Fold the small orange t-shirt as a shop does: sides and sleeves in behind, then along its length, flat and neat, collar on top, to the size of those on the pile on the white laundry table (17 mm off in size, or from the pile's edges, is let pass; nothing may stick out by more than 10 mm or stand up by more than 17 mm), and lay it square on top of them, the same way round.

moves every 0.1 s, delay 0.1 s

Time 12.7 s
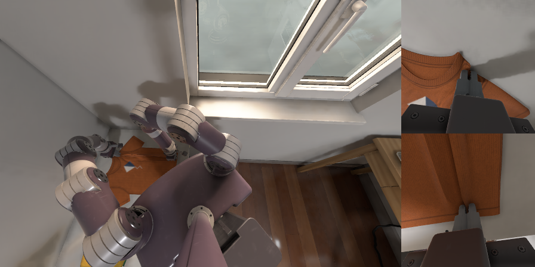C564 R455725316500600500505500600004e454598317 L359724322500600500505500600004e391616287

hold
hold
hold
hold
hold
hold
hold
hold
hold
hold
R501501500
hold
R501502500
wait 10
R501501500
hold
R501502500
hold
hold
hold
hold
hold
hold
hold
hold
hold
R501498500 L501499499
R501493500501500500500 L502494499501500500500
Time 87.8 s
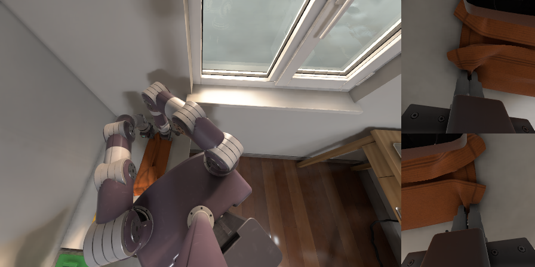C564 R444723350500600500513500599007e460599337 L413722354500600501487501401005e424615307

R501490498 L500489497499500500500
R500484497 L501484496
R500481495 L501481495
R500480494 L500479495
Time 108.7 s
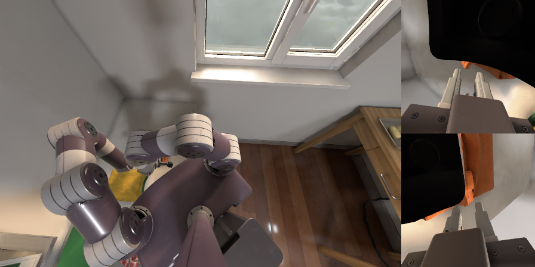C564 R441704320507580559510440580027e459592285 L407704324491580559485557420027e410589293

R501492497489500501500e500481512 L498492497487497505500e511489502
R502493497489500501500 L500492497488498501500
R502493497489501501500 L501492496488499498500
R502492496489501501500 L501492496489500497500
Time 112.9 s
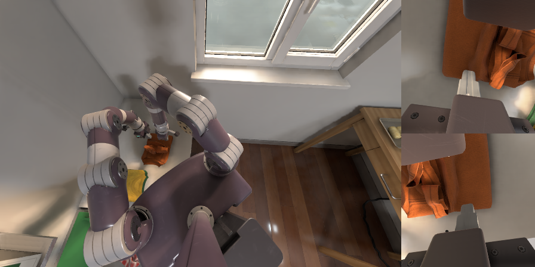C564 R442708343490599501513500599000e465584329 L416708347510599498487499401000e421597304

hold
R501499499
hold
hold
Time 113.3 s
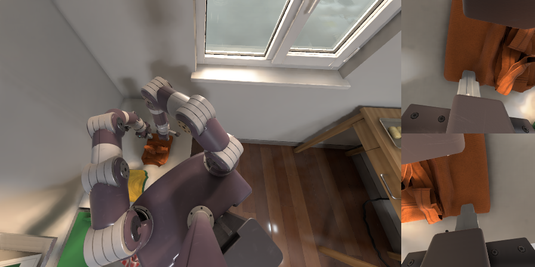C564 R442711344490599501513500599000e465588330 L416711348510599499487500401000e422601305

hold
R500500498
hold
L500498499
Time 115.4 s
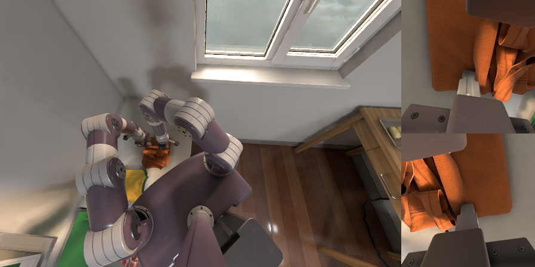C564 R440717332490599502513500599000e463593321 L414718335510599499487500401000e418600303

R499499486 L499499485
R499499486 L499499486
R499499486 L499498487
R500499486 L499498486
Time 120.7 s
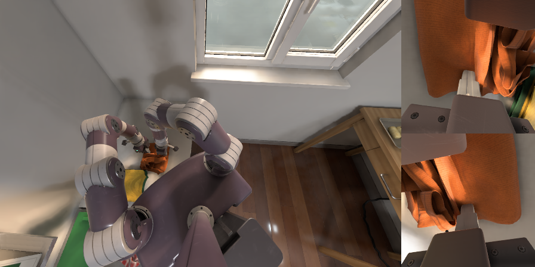C564 R438720320488598486512515598000e466598316 L412720324508598484487485402000e417601303

hold
hold
hold
L501500499
hold
L501500499
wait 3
L501500499
hold
R500501499
hold
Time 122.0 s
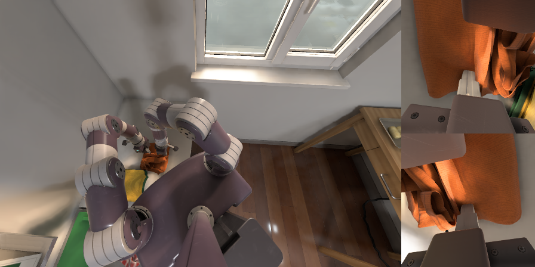C564 R438720320488598486513516598000e466598316 L412720323508598484487485402000e417601303

R501501499
L501501499
hold
R500501500 L500500499
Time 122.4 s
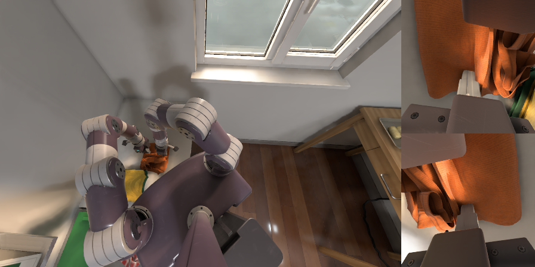C564 R438720320488598486512515598000e466598316 L412720323508598484487485402000e417601303

hold
R501500499
L501500499
hold
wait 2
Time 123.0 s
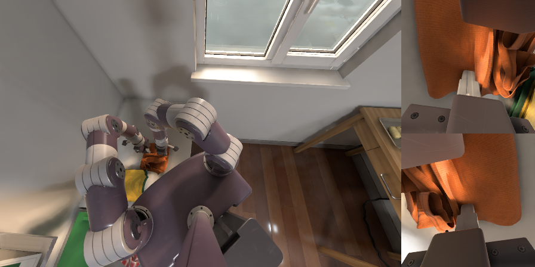C564 R438721320488598486512516598000e466598316 L412720323508598484487485402000e417601303

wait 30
R501499501500500500540 L501499501500500500540
R501498502500500500540 L501498502500500500540
R501498503500500500533 L501498503500500500536
R501499503 L501499503
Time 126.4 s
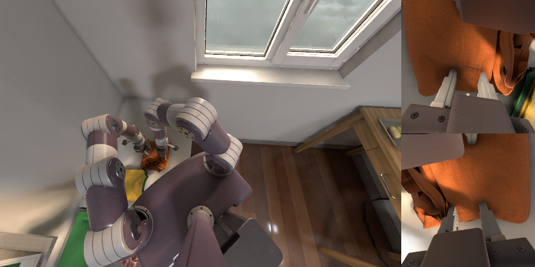C564 R438720321488598486512516598048e466598317 L412719324508598484487485402047e417601304

R501500503 L501500503
R501500503 L501500504
hold
hold
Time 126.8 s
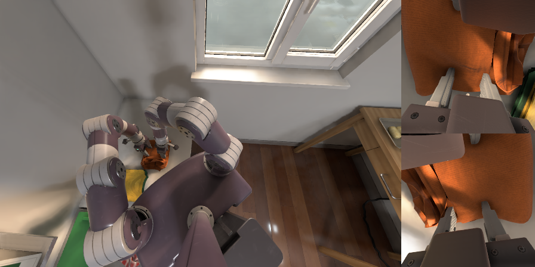C564 R439720322488598486512516598048e466598318 L413719326508598484488485402047e418602304

hold
hold
hold
hold
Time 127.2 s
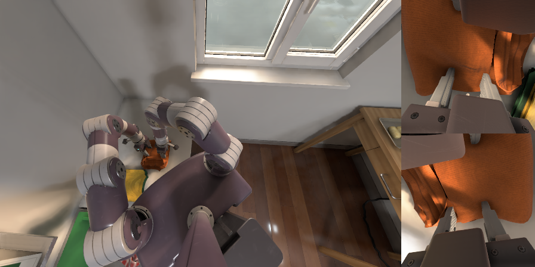C564 R439720322488598486512516598048e466598318 L413719326508598484488485402047e418602304

hold
R501499502500500500540 L500499502500500500540
R501498504500500500540 L500497504500500500540
R501499504500500500529 L501497505500500500539
R501500504 L501499505
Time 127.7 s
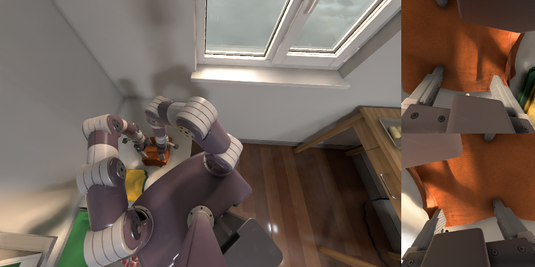C564 R439719323488598486513515598087e466597319 L413719326509598484488485402086e418602304

R501500504 L501500505
R501500503 L501500504
L501500502
R501500500
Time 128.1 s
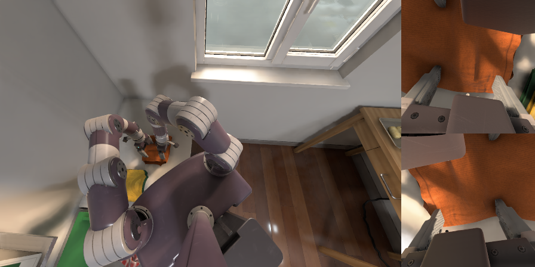C564 R439719325488598486513515598094e467597320 L413719329509598484488485402094e419602304

hold
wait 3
R501498499500500500500 L500496499
R501496499501500499500 L500491499500499501500
R500494500 L499487500501498501500
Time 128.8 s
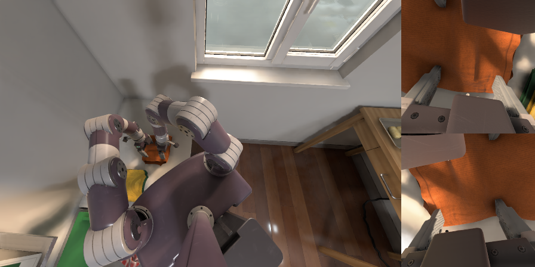C564 R439719325488598487513515598094e467597320 L413718329509598484488485402094e419602304

R500491499502499499500 L498483500501497501500
R500489499503499498500 L496479497501496501500
R499489499503499497500 L494476495502496502500
R496490500503500497500 L490476492502496502500
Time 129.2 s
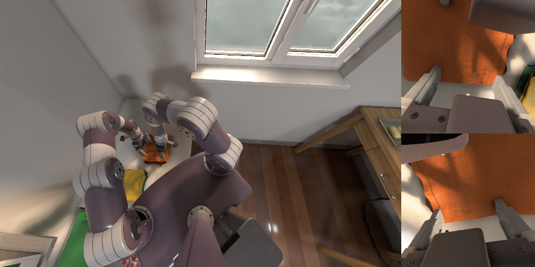C564 R439715325490599489512512599094e465593319 L412711328508599486492486401094e418594302

R494491500503500497500 L487478489502496501500
R492493500503499497500 L486481487502496501500
R489494501503499498500 L487483486502495502500
R488496501503499498500 L487484485501495502500
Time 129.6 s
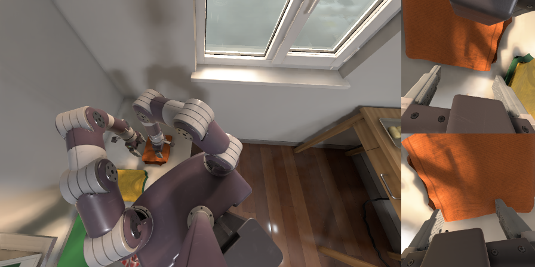C564 R436712325495600494512507599094e460589318 L407702324506599490499490400094e415584298

R488498502503499497500 L487485485501496502500
R489501502503499497500 L487487484502496502500
R488503502503500498500 L486488483502496502500
R490503501 L486488482501496501500
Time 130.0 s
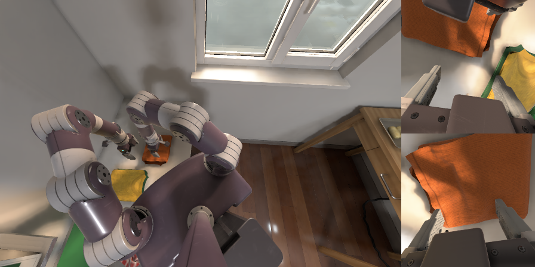C564 R431711326499600498510502599094e456589316 L400695318504600494506494400094e412576293

R493504500 L486489481501495501500
R496506500 L486490480502495502500
R498507500 L485491479502496502500
R500502500 L484493478502496502500
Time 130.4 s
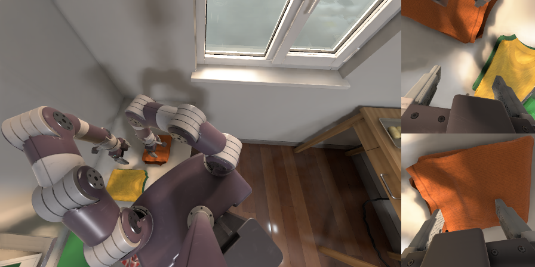C564 R427714327500600500511500599094e454593315 L394691310502600497513497401094e408570286

R501495500 L486495478501496502500
R501495500 L492497486
L498498495500499501500
hold
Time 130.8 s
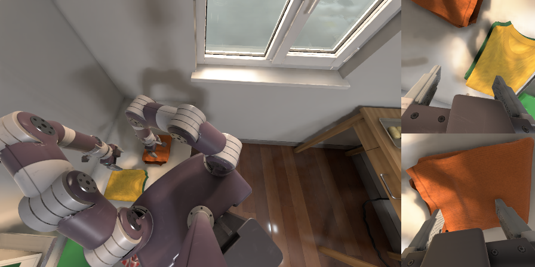C564 R427713327500600500511500599094e454593316 L387689302500600499518499402094e403567281

L501499500500500500500
hold
hold
R501501500
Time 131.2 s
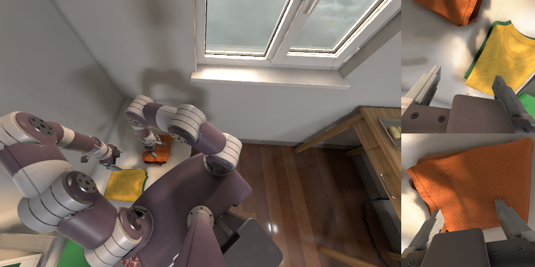C564 R427713327500600500511500599094e454593315 L387689301500600500519500402094e403567280

R501504500
R501506500
R501507500500499500500
R501508500
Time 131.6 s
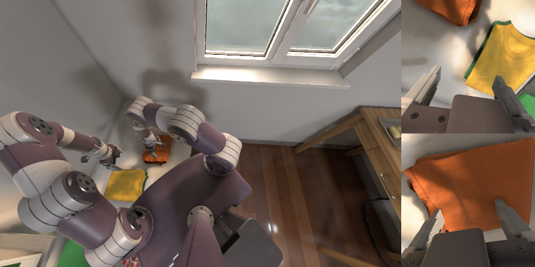C564 R427715327500600500511500599094e453594316 L387689301500600499519499402094e403567280

R500508500
R501507500
R501505500501500500500
hold
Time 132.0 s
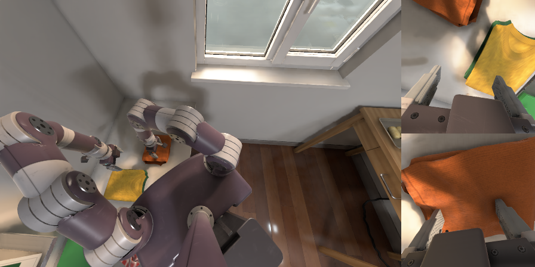C564 R427719328500600500510500600094e453598316 L387689301500600499519499402094e403567280

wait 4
R501500500
R502500500
hold
hold
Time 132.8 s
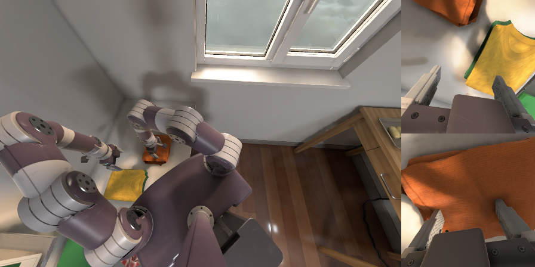C564 R427720328500600500510499600094e453598316 L387689301500600499519499402094e403567280

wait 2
R501500500
R501501500
R501501500
R501501500
R501501500
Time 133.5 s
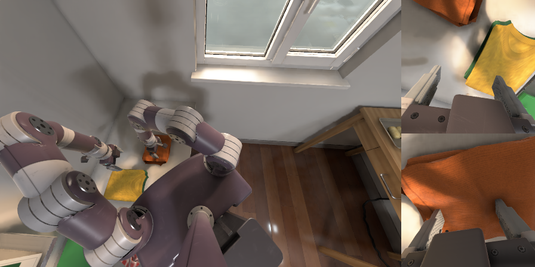C564 R427720328500600500510499600094e453599316 L387689301500600499519499402094e403567281

hold
hold
R501501499
hold
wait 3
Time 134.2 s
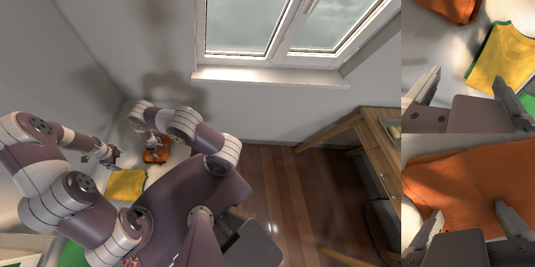C564 R427720328500600501510499600094e452599316 L387689301500600499519499402094e403567281

R502501500499501500500
R503501500499503500500
R505501500499504500500
R506501499499505500500
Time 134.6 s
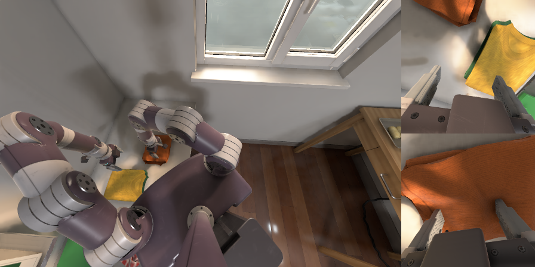C564 R427720328500600500513500599094e453599316 L387689301500600499519499402094e403567281

R507501499499506500500
R508501499500507500500
R509501498500508500500
R509501498499509500500
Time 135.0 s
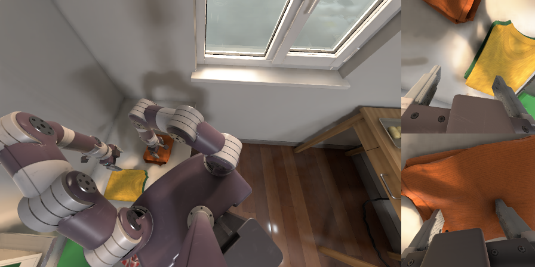C564 R429720328500600500522500598094e453598317 L387689301500600499519499402094e403567281

R510501499499510500500
R511501499500511500500
R511501498500511499500
R511501498499511499500
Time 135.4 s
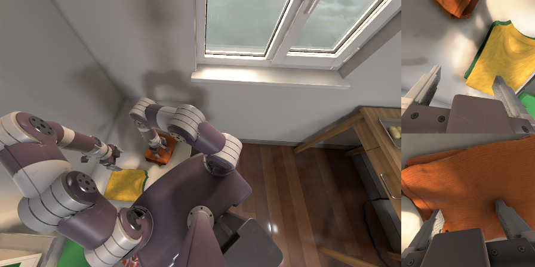C564 R433720327499600500536500593094e454597317 L387689301500600499519499402094e403567281

R511501499499511500500
R511501499500512500500
R512501499500512500500
R511501499499511500500
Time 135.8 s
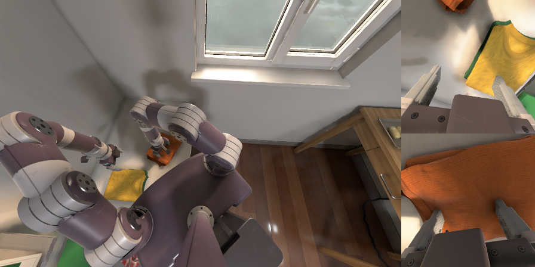C564 R437721327500600500552500586094e455596318 L387689301500600499519499402094e403567281

R511501498499511500500
R511501498500512500500
R511501499500512500500
R511501499499511499500
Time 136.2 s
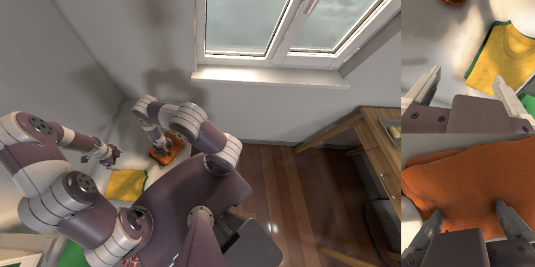C564 R441721327499600500565500576094e456596319 L387689301500600499519499402094e403567281

R511501499499512500500
R511501498500512500500
R511501498500511500500
R510501499500511500500
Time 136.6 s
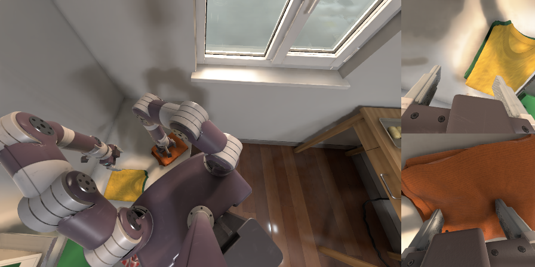C564 R445721327500600500577500564094e457595320 L387689301500600499519499402094e403567281

R511501499500512500500
R511501499500512500500
R511501499500511500500
R510501499500511500500
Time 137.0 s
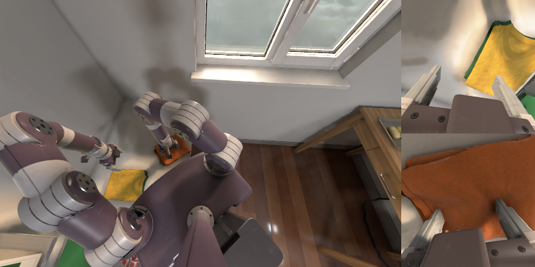C564 R449721326499600500587500549094e458594321 L387689301500600499519499402094e403567281

R510501498499512500500
R510501499499512500500
R510501499500511500500
R510501499500511500500
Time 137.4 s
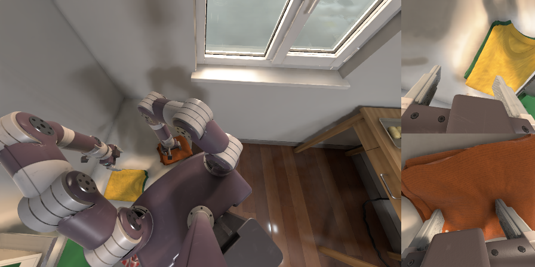C564 R453721326499600500594500534094e462594321 L387689301500600499519499402094e403567281

R510501499500512500500
R510501499500512500500
R510501499499511500500
R510501499499511500500
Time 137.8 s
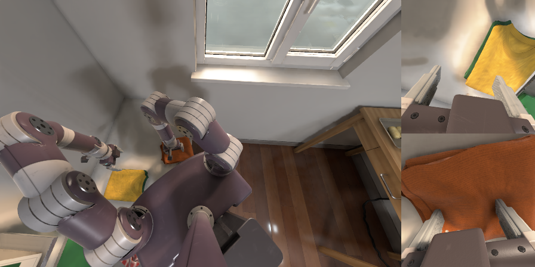C564 R457721326500600500598500518094e464594321 L387689301500600499519499402094e403567281

R510501499500510500500
R509501499500509500500
R507501499500508500500 L501499500
R507501499500507500500
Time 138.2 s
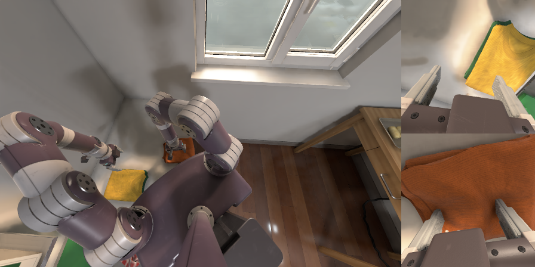C564 R460721326500600500600500503094e468594320 L387689301500600499519499402094e403567281

R506501499500506500500
R505501499500505500500
R504501499500504500500
R504501499500503501500
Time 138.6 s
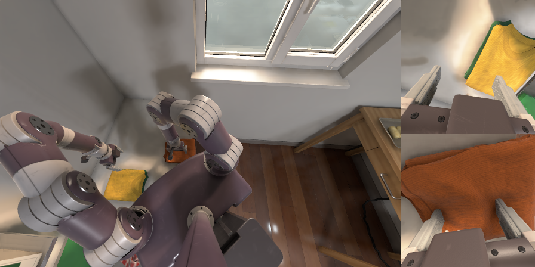C564 R462721326500600500600500495094e469594320 L387689302500600499519499402094e403567281

hold
hold
hold
hold
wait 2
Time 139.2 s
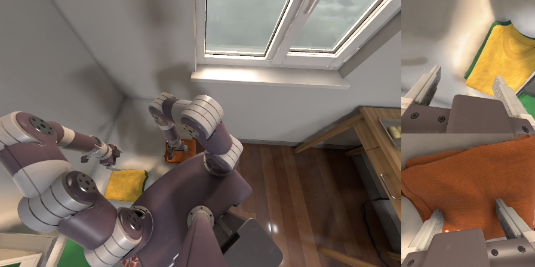C564 R462721325499600500600501493094e471594320 L387689302500600499519499402094e403567281

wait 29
R502501499499501499500
R504501499
R506501499
R505500500
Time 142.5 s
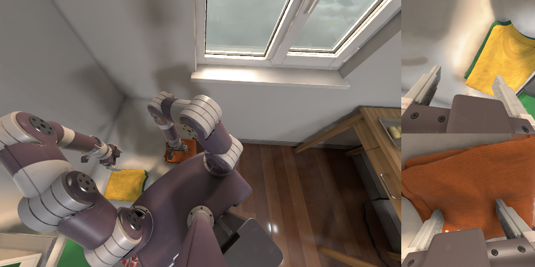C564 R463721325501600500600499493094e470594320 L387689302500600499519499402094e403567281

R505501499
R504501499
R503501499
hold
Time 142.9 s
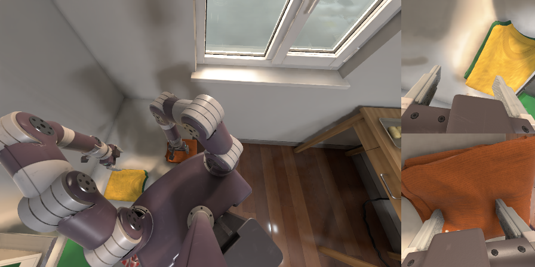C564 R465721325500600500600500493094e472594320 L387689302500600499519499402094e403567281

hold
hold
R501498500 L502499501500499500470
R501495500500500501500 L503499502
R501492500 L504499502501498500500
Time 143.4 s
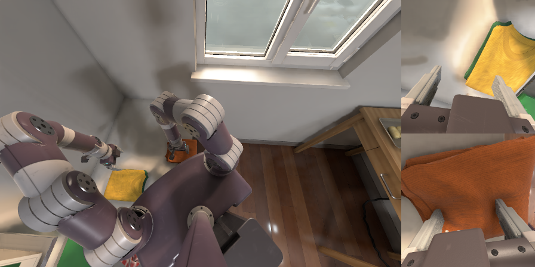C564 R465720325500600500600500493094e472594320 L387689302500600499520499402077e403567281

R501489499 L505498503501497500500
R501486499500497500500 L506498504500496500500
R500484500500492500500 L506499505500496500500
R500483500500480500500 L507499505500496500500
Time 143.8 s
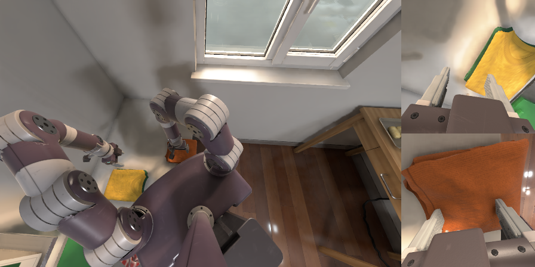C564 R465715325500600500600500496094e473589319 L389688304500600500524500403064e404566281

R500484500500468500500 L507498506500495501500
R499484501500464500500 L508498506500495501500
R498485502500464500500 L508498506500495500500
R497485504500464500500e505488498 L507498506500495500500e502501503
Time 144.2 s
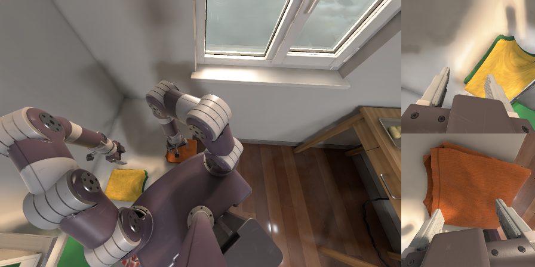C564 R464708326500600500591500542094e473582320 L392688306499600500531500405064e407566283

R496485505500465500500e508489497 L507498506500495500500e503499505
R495486506499466500500e507491499 L508498505500495500500
R494486507499466500500e505490499 L508498506500494500500
R492486509500467500500e504490499 L508499506500494500500
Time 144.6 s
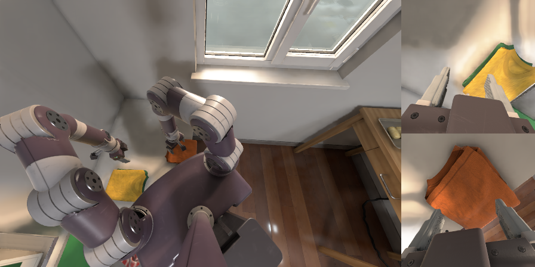C564 R462702328500600499556501583094e475578319 L395688309500600499539500408064e409567285

R492486510500468500500e502491500 L507498506501495500500
R491487510500469500500e502492501 L507498506501495500500
R490487511500470500500e500493503 L508498506500495500500e503500501
R489487513500471500500 L508499506500495500500
